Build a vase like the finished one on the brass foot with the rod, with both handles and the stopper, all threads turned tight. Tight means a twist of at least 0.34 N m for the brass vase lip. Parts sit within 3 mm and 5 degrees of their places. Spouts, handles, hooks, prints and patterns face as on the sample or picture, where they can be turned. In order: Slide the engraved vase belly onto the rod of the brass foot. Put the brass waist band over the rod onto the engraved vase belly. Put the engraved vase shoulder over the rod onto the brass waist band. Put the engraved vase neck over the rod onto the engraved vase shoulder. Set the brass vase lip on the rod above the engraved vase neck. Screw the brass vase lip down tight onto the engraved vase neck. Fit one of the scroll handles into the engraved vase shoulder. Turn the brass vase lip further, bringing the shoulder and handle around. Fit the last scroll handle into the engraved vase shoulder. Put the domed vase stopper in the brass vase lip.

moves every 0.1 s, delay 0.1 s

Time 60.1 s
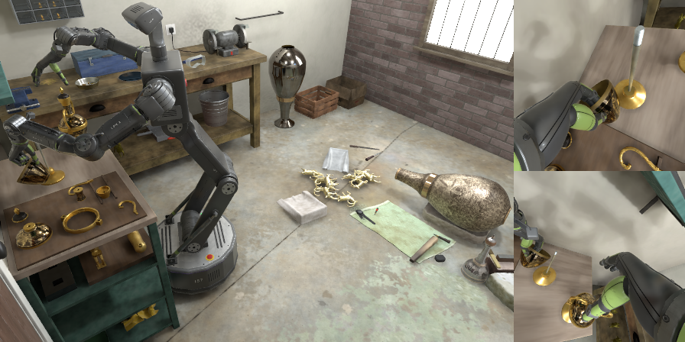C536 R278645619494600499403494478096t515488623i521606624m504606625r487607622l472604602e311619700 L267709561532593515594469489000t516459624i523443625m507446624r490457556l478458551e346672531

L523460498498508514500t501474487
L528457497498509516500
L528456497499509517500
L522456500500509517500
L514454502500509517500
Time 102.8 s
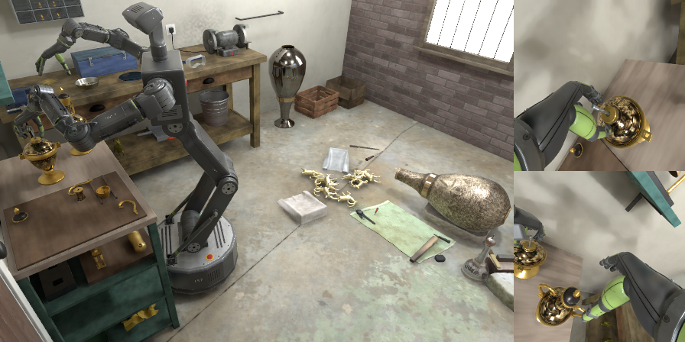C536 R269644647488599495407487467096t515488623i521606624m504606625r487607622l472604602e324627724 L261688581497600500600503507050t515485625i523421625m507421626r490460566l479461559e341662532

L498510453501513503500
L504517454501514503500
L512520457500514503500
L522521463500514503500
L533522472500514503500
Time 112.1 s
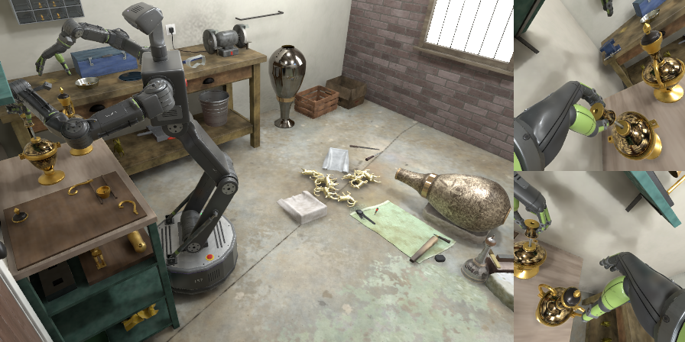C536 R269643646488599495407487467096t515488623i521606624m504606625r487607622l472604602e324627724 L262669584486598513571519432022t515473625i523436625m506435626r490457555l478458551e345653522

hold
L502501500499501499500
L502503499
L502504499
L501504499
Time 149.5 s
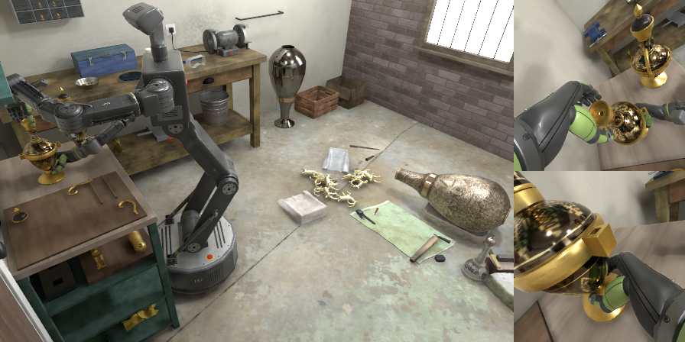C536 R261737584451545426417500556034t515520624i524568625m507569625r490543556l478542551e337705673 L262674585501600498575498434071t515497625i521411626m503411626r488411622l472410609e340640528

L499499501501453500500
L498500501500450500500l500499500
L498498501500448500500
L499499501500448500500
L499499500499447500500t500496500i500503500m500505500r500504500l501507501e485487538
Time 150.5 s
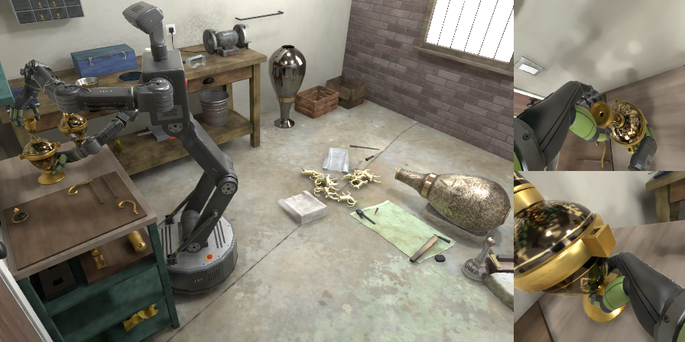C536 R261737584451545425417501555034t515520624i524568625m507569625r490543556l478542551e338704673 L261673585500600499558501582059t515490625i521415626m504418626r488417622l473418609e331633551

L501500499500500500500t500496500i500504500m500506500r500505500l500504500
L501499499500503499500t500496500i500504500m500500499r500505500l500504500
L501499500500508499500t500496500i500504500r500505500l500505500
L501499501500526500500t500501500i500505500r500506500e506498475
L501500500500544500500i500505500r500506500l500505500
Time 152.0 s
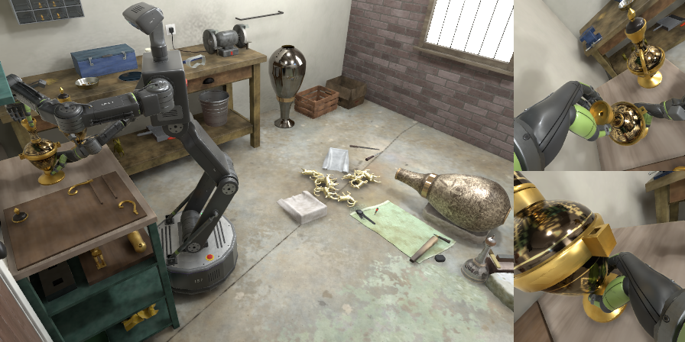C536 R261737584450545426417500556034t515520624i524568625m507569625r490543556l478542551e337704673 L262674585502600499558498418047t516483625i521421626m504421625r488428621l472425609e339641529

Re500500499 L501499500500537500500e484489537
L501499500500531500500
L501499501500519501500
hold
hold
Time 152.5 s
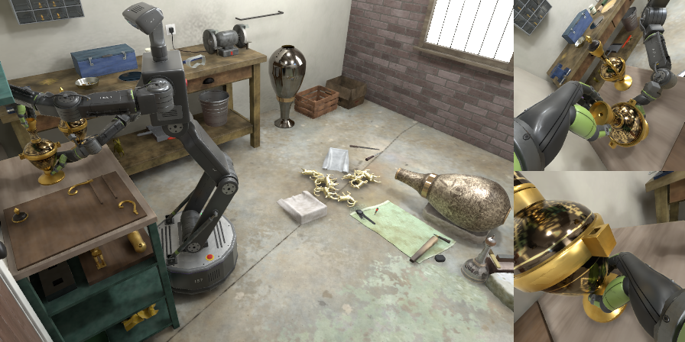C536 R261737584451545426417500556034t515520624i524568625m507569625r490543556l478542551e337704673 L262674584501600499510499400047t516484625i521422626m503421625r488428621l472425609e333638544

L501499501499499500500t501474494i499515497m501509498
L501499501499498500500t500488498i500507499m500504499
L502499501500495500500t500501500i500499500m500499500
L501499500500489500500t500502500i500497500m500497500r500497500l500497500
L501499500500476500500t501503500i500495500m500495500r500495500l500495500
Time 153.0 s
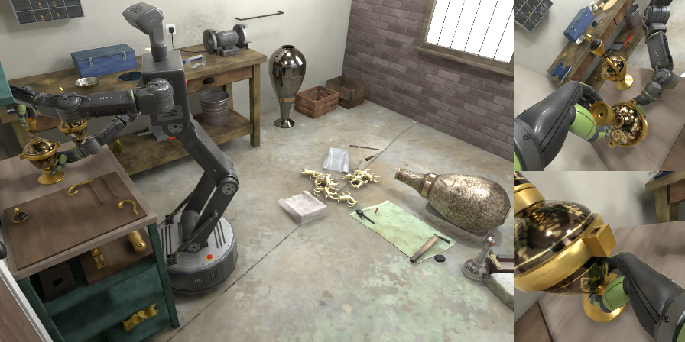C536 R261737584451545426417500556034t515520624i524568625m507569625r490543556l478542551e337704673 L263674585501600499515499401050t514486624i522421626m503420625r488428621l472425609e333638543

L501500501500464500500t501512500i500488500m500489500r500485500l500485500e515504462
L501500501500457500500t501511500i500492500m500493500r500486500l501489500
L500499501500455500500t500507500
L500499502500455501500t500501500r500496500l500498499
L500499502500455500500t500499500e502493496
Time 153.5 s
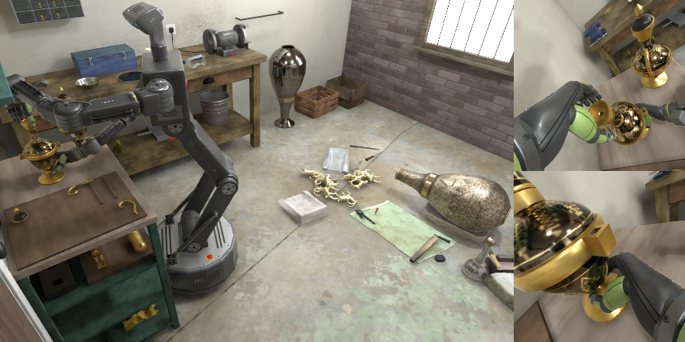C536 R261737584450545426417500556034t515520624i524568625m507569625r490543556l478542551e337704673 L262674585501600498575498434071t515497625i522411626m503411625r488412621l473413610e340638527

L499499501501455500500l499496499
L499499501500452500500t500499500
L499499501500449500500
L499498501500448500500
L498499500500447500500t500496500i499504500m501505500r500505500l500504500
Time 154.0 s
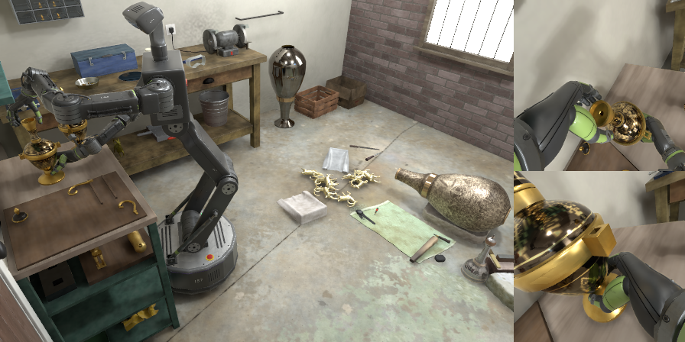C536 R261737584451545426417500555034t515520624i524568625m507569625r490543556l478542551e338704673 L261674585501600499599499516070t515496625i522411626m503411625r488411621l472410609e339633530

L499499500499447500500
L500499500499450500500t500496500m500505500r500505500l500505500
L501499500499466500500t500496500i500504500m500505500r500505500l500505500
L502500500500484499500t500496500m500505500r500505500l500505500
L502500498500495499500t500496500i500504500m500505500r500505500l500505500
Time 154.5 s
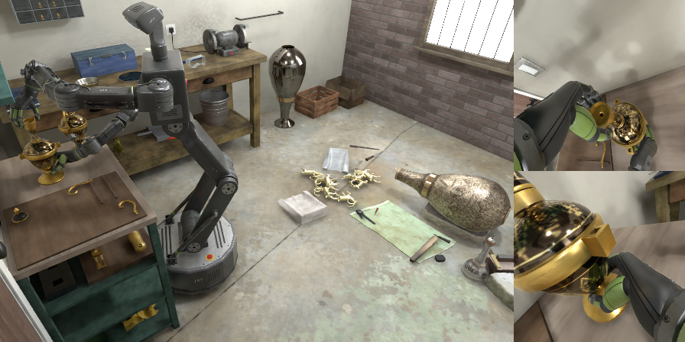C536 R261737584451545425417500555034t515520624i524568625m507569625r490543556l478542551e337704673 L261673585500600498558501581058t515490625i521416626m504418625r488418621l473417609e332632551

Lt500496500i500504500m500505500r500505500l500505500
L501499500500502500500t499496500i500504500m500505500r500505500l500505500
L501499501500507500500t499501500i500505500m500502500r500505500l500505500
L501499501500525500500i500505500m500500499r500505500l500505500e506496476
L501499501501543500500t500495499i500503499m500502499r500502500l500501500
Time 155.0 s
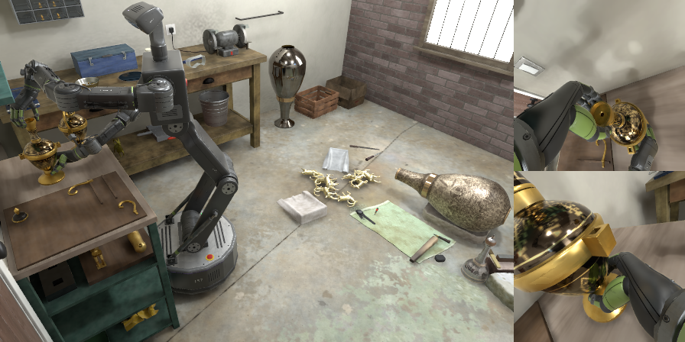C536 R261737584451545425417500555034t515520624i524568625m507569625r490543556l478542551e338704673 L261673585500600498563501577051t515488625i521421626m504422626r488426621l472425609e331632551

L503499500501552500500t501482498i500508499m500505499r500501500
L503499501501554500500t502472495i500513498m500508499
L503499501500554500500t501472494i500516497m500510498e515509466
L502499500500552500500t501472493i500519496m501512497r500502500l500502500
L502499500501549500500m501513497e509508483
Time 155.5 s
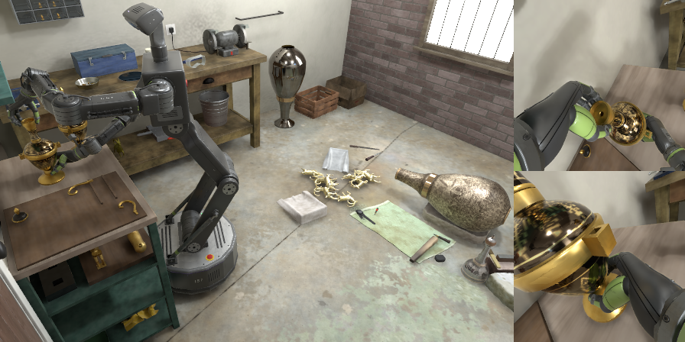C536 R261737584450545426417500556034t515520624i524568625m507569625r490543556l478542551e337705673 L262674585501600498600499493047t516484624i521421626m503421625r488428621l472425609e339634530

L502499500501546500500
L502499500500545500500
L502499500500545499500
L502499500500545499500
L502499500500541500500
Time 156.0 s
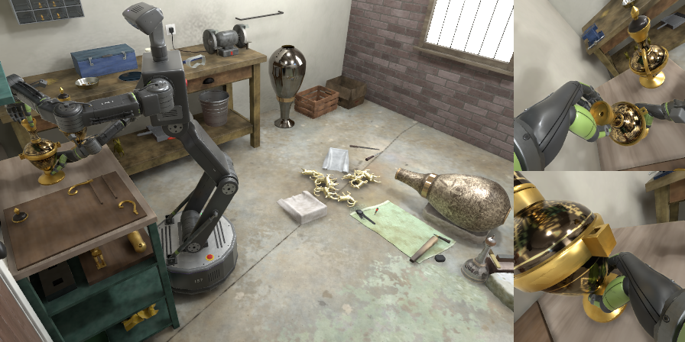C536 R261737584450545426417500556034t515520624i524568625m507569625r490543556l478542551e337704673 L262674585501600498560498420047t515484624i521422625m504422625r488429621l472427609e340639528

L502499499500537500500
L502499499500533500500
L502499500500521500500
hold
hold
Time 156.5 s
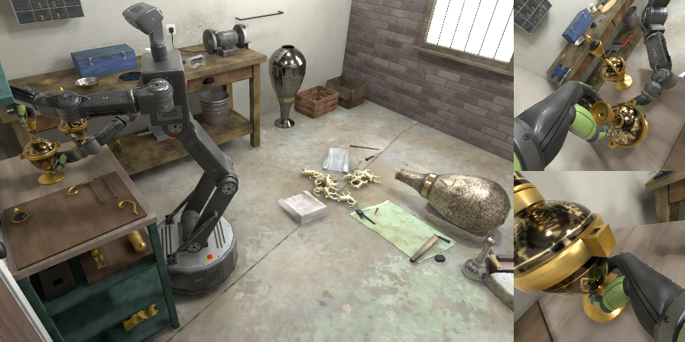C536 R261737584451545426417500555034t515520624i524568625m507569625r490543556l478542551e337705673 L262674585502600499510499401047t515485624i521423625m504422625r488429621l472427609e333638545

hold
Lt501485498i499509499m500506499
Lt501500500i500501500m500501500
L502499500500495501500t500502500i500498500m500498500r500498500l500498500
L502499500500488501500t501504500i500496500m500496500r500495500l500495500
L501499499499475500500t501509500i500489500m500489500r500485500l500486500e511505469
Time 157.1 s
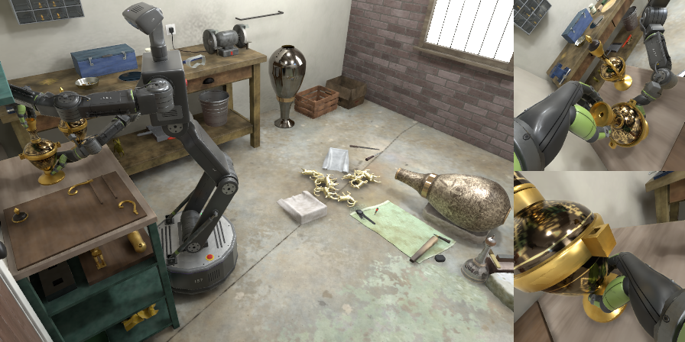C536 R261737584451545426417500555034t515520624i524568625m507569625r490543556l478542551e337705673 L262674585501600499513499401051t514487624i521422625m504421626r488429621l472427609e333638544

L500500500499464500500t501510500i500490500m500489500r500485500l500484499
L500500501500458500500t500506500i500494500m500494500r500488500l500488499
L500499502501456500500t500501500
L500499502501455500500e509486484
L500499502500455500500r500499500l501501500e504490494
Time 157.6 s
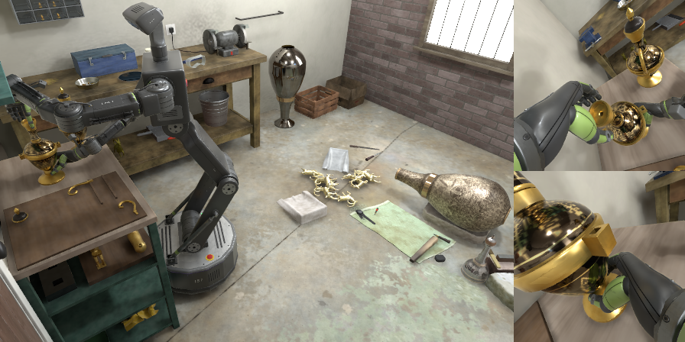C536 R261737584451545426417500556034t515520624i524568625m507569625r490543556l478542551e337704673 L262674585501600498570498428070t515496624i521411625m504411626r488412622l472409608e340639527

L500499501500454500500l501500500
L499499501500452500500l500501500
L498498501500449500500l500501501
L499499501500448500500l500501500
L499499500500448500500t500495500i500505500m500505500r500505500l500506501
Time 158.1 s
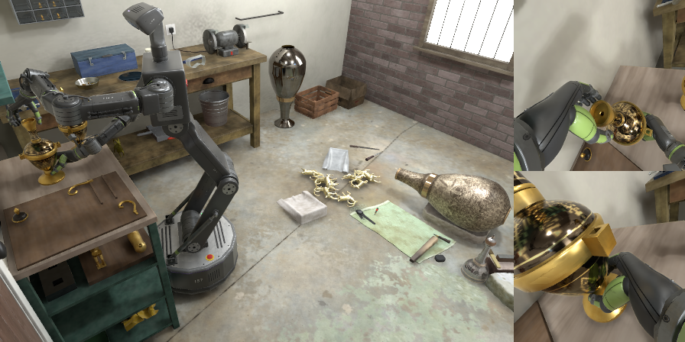C536 R261737584451545426417500555034t515520624i524568625m507569625r490543556l478542551e337705673 L262674585501600499600499507069t515495624i521411625m504411626r487411622l473410609e339633530

L499499500499448500500l500506500
L500499500499450500500t500495500m500505500r500505500l500505500
L501500500499466500500t500495500i500505500m500505500r500505500l500504500
L501500500500483500500t500495500i500505500m500505500r500505500l500505500
Lt500496500i500505500m500505500r500505500l500505500
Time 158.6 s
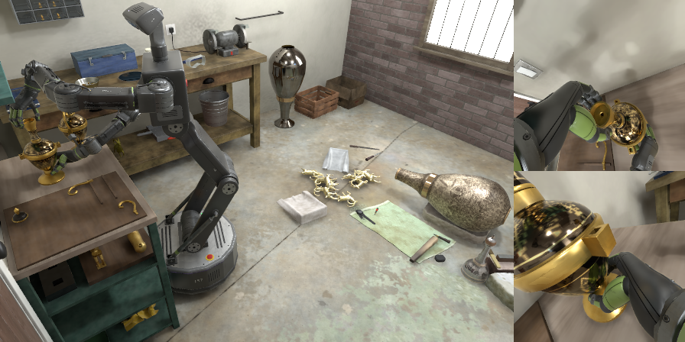C536 R261737584451545425417500555034t515520624i524568625m507569625r490543556l478542551e337705673 L261673585500600498560501580058t515490624i521417625m504417626r488417622l473417609e332632551

Lt500496500i500505500m500506500r500505500l500504500
L502499500500502499500t500501500i500505500m500506500r500505500l500505500
L501499500500507499500t499500500i500501500m500501500r500506500l500503500
L501500501500525500500t500489499i500505499m500503499r500504500e506497475
L502500501501544500500t501477496i499510498m500505498
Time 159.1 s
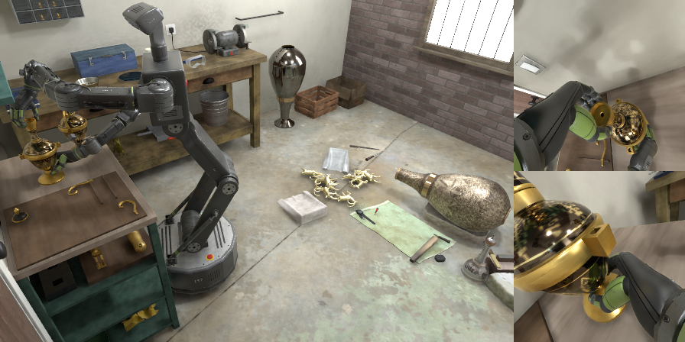C536 R261737584451545426417500555034t515520624i524568625m507569625r490543556l478542551e337705673 L261673584501600498559501580051t515488624i521422626m504422626r488425622l473425609e331632552

L503499500501553500500t502470493i499515497m501508497
L503499500501554500500t502472494m501509498
L502499500500553500500t501472494i500517497m501511498r500502500l500502500e515510466
L502499500500552500500i500518497
L502499500501550500500e509507483
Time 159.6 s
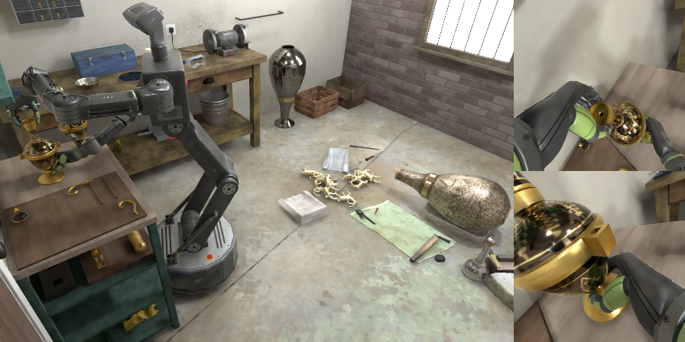C536 R261737584451545426417500556034t515520624i524568625m507569625r490543556l478542551e337704673 L261674585501600498600499503047t516484624i521422625m504422625r488428622l473425609e339634530

L502499500501547500500
L502499499501545500500
L502499499501545500500
L502499500500544500500
L502499500500541500500
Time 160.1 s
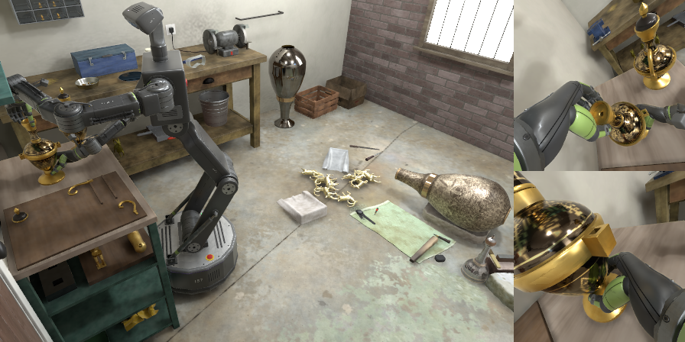C536 R261737584451545426417500556034t515520624i524568625m507569625r490543556l478542551e338704673 L262674585501600499567498426047t516483624i522422625m504421626r488429622l473427609e340640528

L501499499500538500500
L501499500500533500500
L502499500500521500500
hold
hold
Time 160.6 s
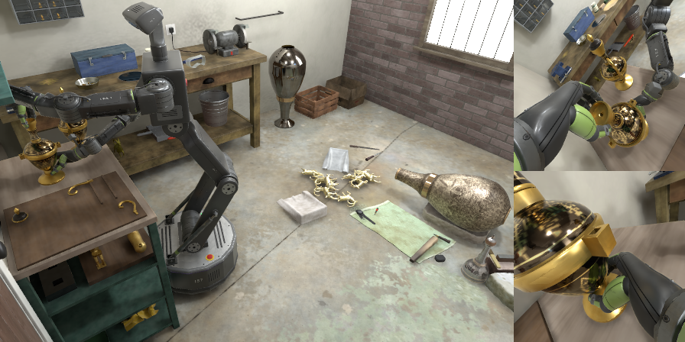C536 R261737584451545426417500556034t515520624i524568625m507569625r490543556l478542551e338704673 L262674584502600499511499401047t515484624i522423625m504422626r488429622l473427609e333638545

hold
Lt501486498i499509499m500506499
L502499501499498501500t501500500i500501500m500501500
L502499501499495501500t500502500i500498500m500498500r500498500l500498500
L501499500500489500500t501503500i500495500m500495500r500495500l500495500
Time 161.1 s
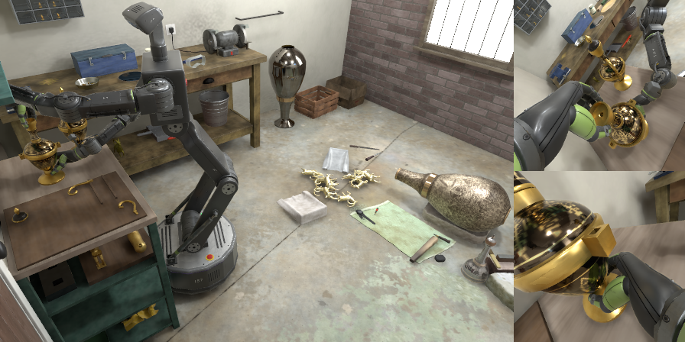C536 R261737584451545426417500556034t515520624i524568625m507569625r490543556l478542551e338704673 L263674585501600499511499401049t514486624i521422626m504421626r488429622l473427609e333638544

L500500499500475500500t501509500i500489500m500489500r500486500l500486500e510505470
L500500500499463500500t501512500i500490500r500485500l500484499
L501500500500457500500t500507500i500494500m500495500r500488500
L500499501500456501500t500502500m500499499r500494500
L500499502500456501500t500499500
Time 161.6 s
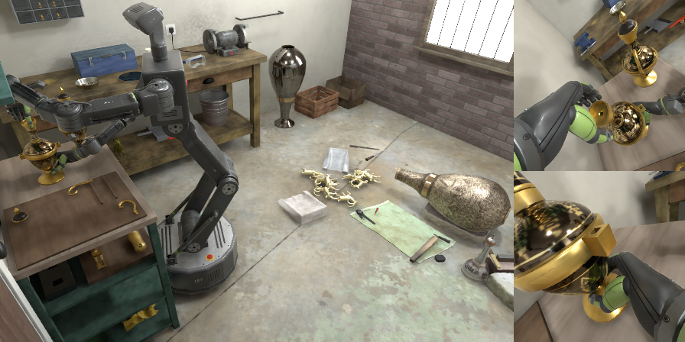C536 R261737584450545426417500556034t515520624i524568625m507569625r490543556l478542551e337705673 L262674584501600498564498423071t515497625i522411626m504411626r487412622l472410608e339640530

L500499502500455500500t500499500
L499499502501454500500t500499500e499494503
L499499501501452500500
L499499501500449500500
L498497501500448500500
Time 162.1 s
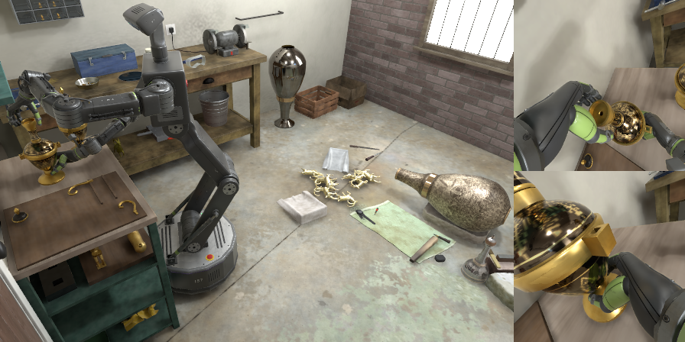C536 R261737584451545426417500555034t515520624i524568625m507569625r490543556l478542551e337705673 L262674585501600499600499497069t515495625i522411626m504411625r487411622l472409608e340636528

L499499501500447500500t500496500i499504500m500505500r500504500l500507501
L499500500499448500500l500508501
L500499499499451500500t500496500i500504500m500505500r500505500e486495547
L501499500500466499500t500496500i500504500m500505500r500505500l500505500
L501500500500483499500t500496500i500504500m500505500r500505500l500504500
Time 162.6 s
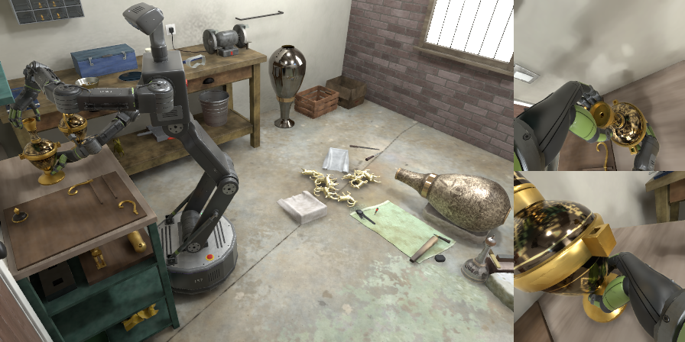C536 R261737584451545425417500555034t515520624i524568625m507569625r490543556l478542551e337705673 L261673585500600499563501578061t515492625i521415626m504416625r487416622l472417609e332632548

L502501499t500496500i500504500m500505500r500505500l500504500
Lt500496500i500505500m500505500r500505500l500505500
L501499500500502500500t500496500i500505500m500505500r500505500
Rm499479490 L501499500500507500500t500501500i500505500m501500500r500505500l500505500
L501499501500525500500t500499500i500501500m500501500r500504500l500501500
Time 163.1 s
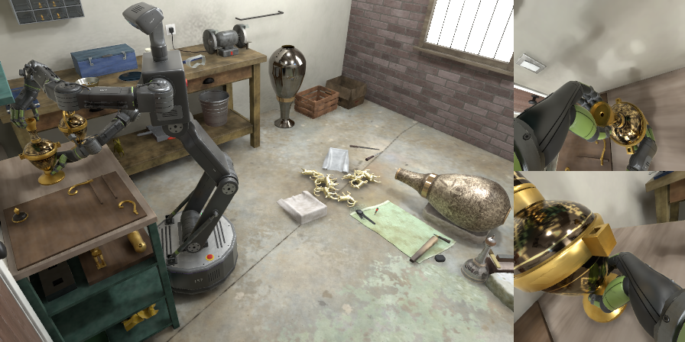C536 R261737584451545426417500555034t515520624i524568625m507569625r490543556l478542551e337704673 L261673584500600499558501582051t515487625i521422626m504422626r488424622l472424609e331632552

L502500501500544500500t500488499i500505499m500503499e511503458
L503499500501552500500t501477496i500511498m500507498
L503499500501554500500t501471494i500516497m501509498e517506457
L503499500500553500500
L503499500500552500500t501472494i499518497m500512498r500503500l500502500
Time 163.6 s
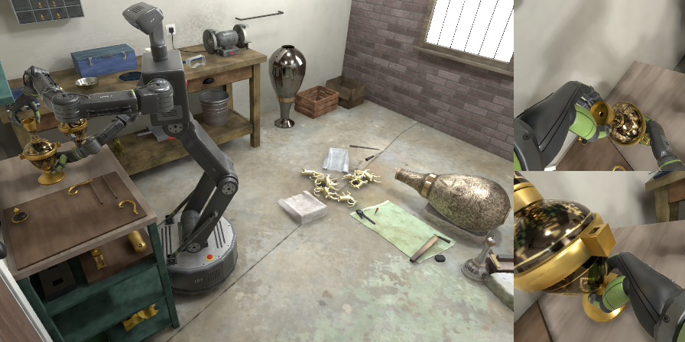C536 R261737584451545426417501556034t516520624i525568625m508568624r490543556l478542551e337704673 L261674585501600498599499512047t516484624i521422625m504422625r488427622l472425609e337633533

L502499500501549500500e508507484
L502499499501547500500t501473493
L502499499501545500500
L502499499501545499500
L502499499500544499500i500519496m501512497r500503499
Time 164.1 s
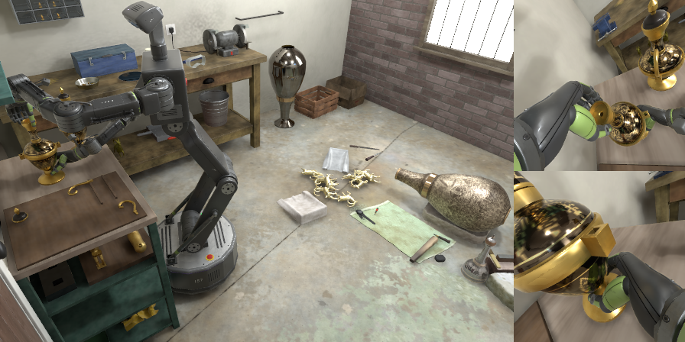C536 R261737584451545426417501555034t516519624i525568625m508568624r490543556l478542551e338704673 L262674585501600498572498431047t516483624i521422626m503422626r487429622l472427609e341638526

L502499500500541500500
L501499499500537500500
L502499499500533500500
L502499500500521500500
hold
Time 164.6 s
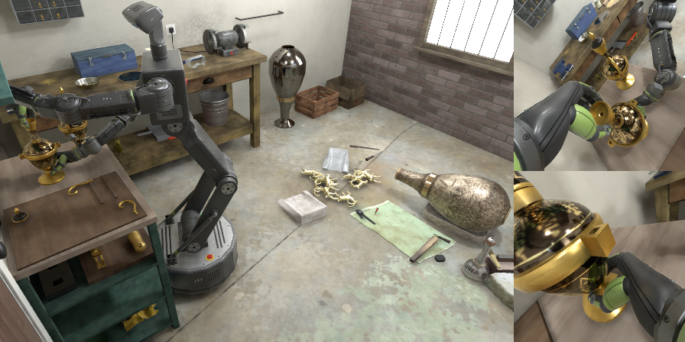C536 R261737584451545426417501555034t516519624i525568625m508568624r490543556l478542551e338704673 L262674585501600499513499401047t516484624i521423625m503422625r487430621l472427609e334639542

Lt500471493r500501500
hold
Lt500478496i499513498m501508498
L501498500t500492499i500504499m500503499r500501500
L500498500500498500500t501501500i500499500m500499500r500499500l500499500
L501498500500495500500t501503500i500497500m500497500r500497500l500496500
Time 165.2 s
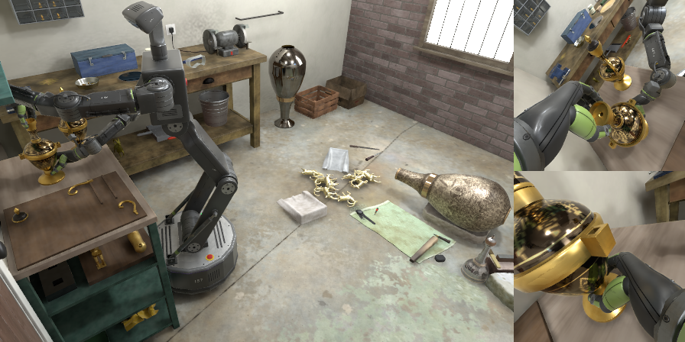C536 R261737584451545426417501555034t516519624i525568625m508568624r490543556l478542551e338704673 L262674585501600499510499400048t515485624i521422625m504422625r487430622l472427609e333638545

L501499500500489501500t501505500i500495500m500495500r500494500l500494500
L501499500500477500500t500511500i500487500m500488500r500485500l500484500
Re500501499 L501500500500465500500t500509500i500491500m500492500r500485500e515505464
L501500501500459500500t499505500i500495500r500488500
L501499501500457500500l501498499
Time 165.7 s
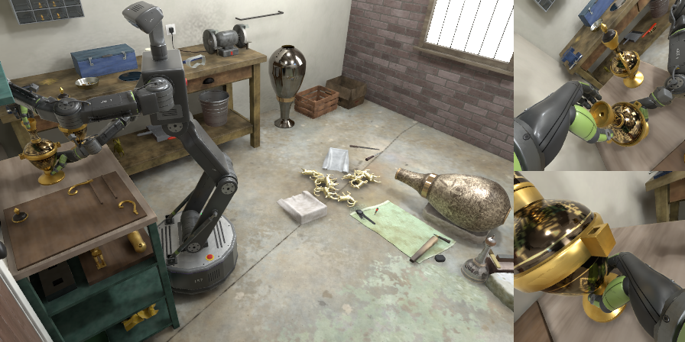C536 R261737584451545426417501555034t516519624i525568625m508568624r490543556l478542551e338704673 L262674585501600498542498409069t516495625i521411626m504411626r487417622l472411609e337640534

L500498502500455500500t500499500i500501500
L500499502500455500500t500499500
L500500502501455500500e498495503
L499500501500452500500
L499499501500449500500
